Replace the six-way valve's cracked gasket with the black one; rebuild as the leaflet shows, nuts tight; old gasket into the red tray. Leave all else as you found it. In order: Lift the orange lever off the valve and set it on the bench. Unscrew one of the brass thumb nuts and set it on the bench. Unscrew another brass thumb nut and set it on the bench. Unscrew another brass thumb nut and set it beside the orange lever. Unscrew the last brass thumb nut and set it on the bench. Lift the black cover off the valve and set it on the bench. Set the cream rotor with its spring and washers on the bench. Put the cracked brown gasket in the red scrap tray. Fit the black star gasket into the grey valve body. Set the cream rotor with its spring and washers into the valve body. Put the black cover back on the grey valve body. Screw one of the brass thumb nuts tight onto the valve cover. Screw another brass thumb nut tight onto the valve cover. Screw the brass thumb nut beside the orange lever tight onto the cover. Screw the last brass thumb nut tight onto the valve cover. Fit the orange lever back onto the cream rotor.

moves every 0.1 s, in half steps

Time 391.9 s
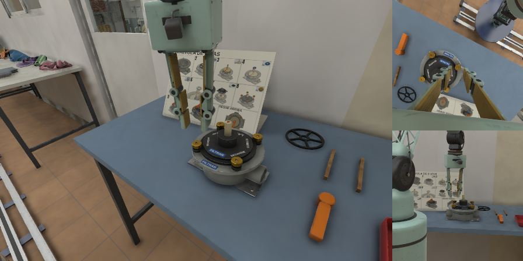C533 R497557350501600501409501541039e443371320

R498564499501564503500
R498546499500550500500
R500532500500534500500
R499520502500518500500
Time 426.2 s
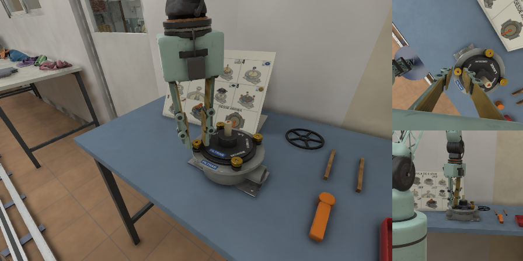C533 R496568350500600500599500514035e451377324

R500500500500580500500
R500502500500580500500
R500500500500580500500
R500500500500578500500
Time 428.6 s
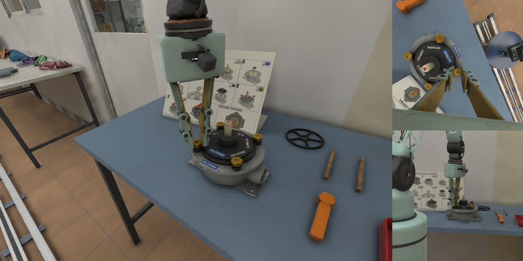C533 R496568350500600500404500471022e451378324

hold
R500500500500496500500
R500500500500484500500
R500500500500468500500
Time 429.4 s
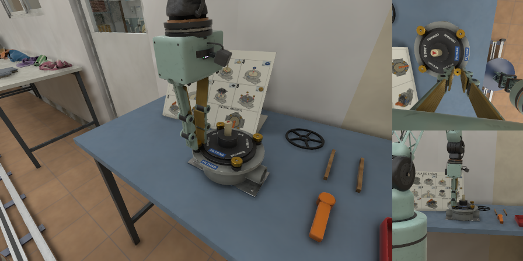C533 R496568350500600500439500420022e451378324

R500500500500420500500
R500500500500422500500
R500500500500420500500
R500500500500420500500
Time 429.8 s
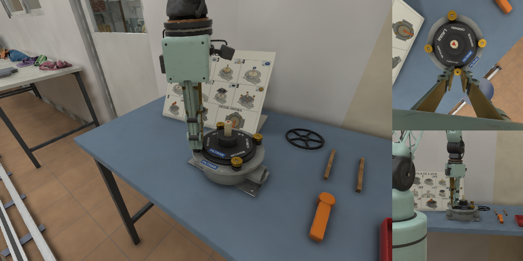C533 R496568350500600500497500400022e451378324

R500498500500420500500
R500498500500420500500
R500498500500420500500
R500498500500422500500
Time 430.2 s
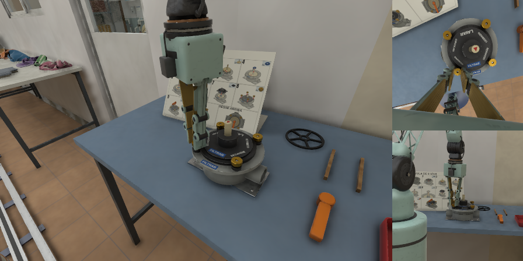C533 R496568350500600500555500416022e451378324

R500498500500422500500
R500498500500420500500
R500498500500420500500
R500498500500420500500
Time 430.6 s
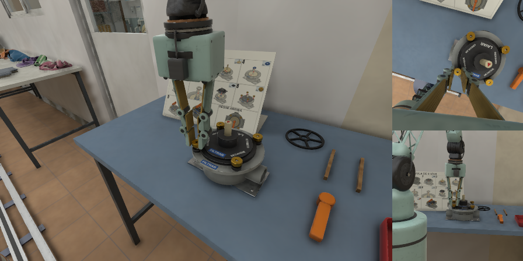C533 R496568350500600500593500463022e451378324

R500498500500420500500
R500496500500420500500
R500496500500422500500
R500496500500422500500
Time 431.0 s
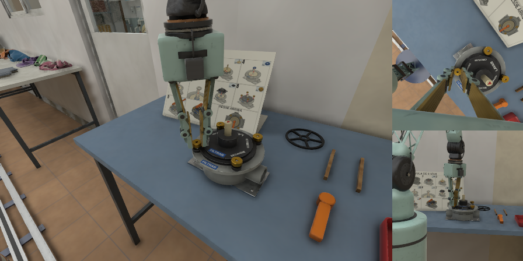C533 R496568350500600500598500522022e451378324

R500496500500420500500
R500496500500420500500
R500496500500420500500
R500498500500420500500
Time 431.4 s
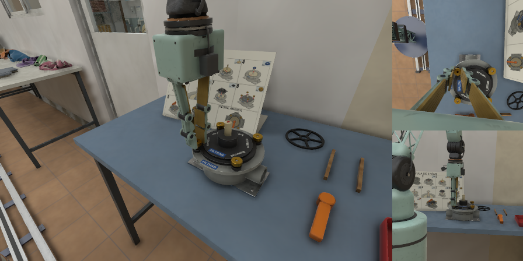C533 R496568350500600500567500575022e451377324

R500500500500420500500
R498500499500420500500
R498498499500422500500
R500500500500422500500
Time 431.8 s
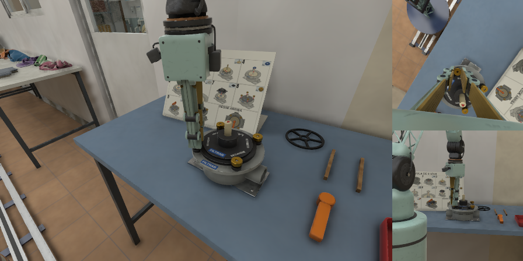C533 R496568350500600500512500599022e450377324

R500500500500424500500
R500500500500440500500
R500498500500460500500
R500498500500480500500
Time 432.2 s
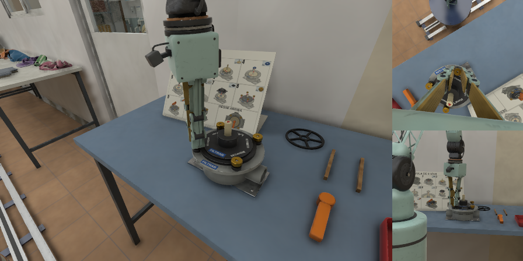C533 R496568350500600500472500596022e450377324

R500500500
hold
hold
R500494500500510500500
R500488500500526500500
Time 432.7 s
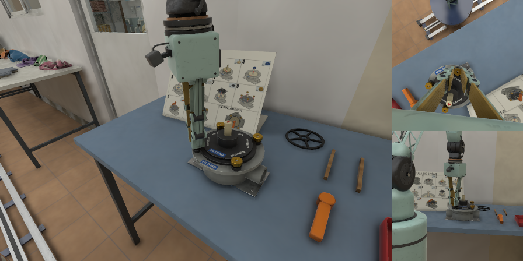C533 R496567350500600500474500597022e450377324

R500478500500546500500
R500470500500564500500
R498470504500572500500
R495476509500574500500
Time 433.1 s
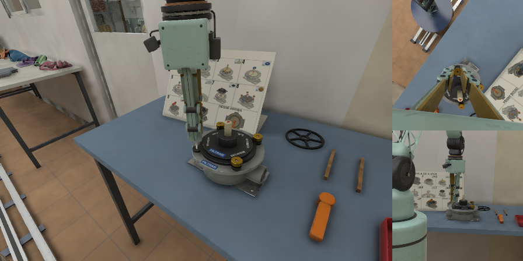C533 R496561350500600500519500598022e446374322

R491488518500574500500
R487498525500574500500
R484510535500572500500
R482518540502570501500
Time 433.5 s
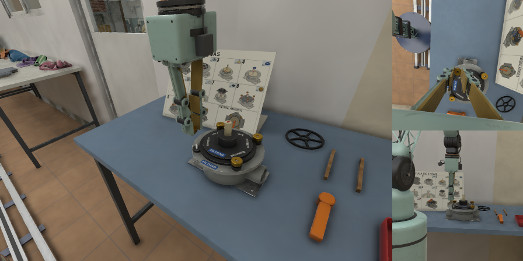C533 R494561355501600499568500573022e443373325

R480526544502568501500
R480530544502568501500
R480532544502570501500
R478534543502570501500
